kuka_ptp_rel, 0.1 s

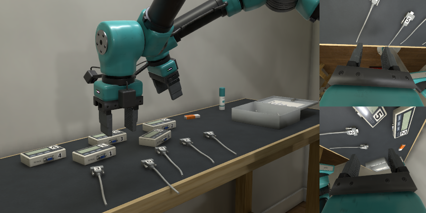R joints -21 58 68 -37 79 -26, 744 -94 164, -7 -37 -93, 90 -43 10, 73. L joints -4 34 102 -26 42 0, 647 273 150, 10 -5 -99, -38 -93 1, 49. Camera 125 895 369, 54 -81 -21, -84 -55 -2

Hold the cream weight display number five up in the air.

R: PTP_REL {A1 -0.72, A2 2.17, A3 -1.47, A4 -1.70, A5 0.33, A6 -4.27}
L: PTP_REL {A1 0.14, A2 0.74, A3 0.45, A4 -0.20, A5 -1.60, A6 -2.04}
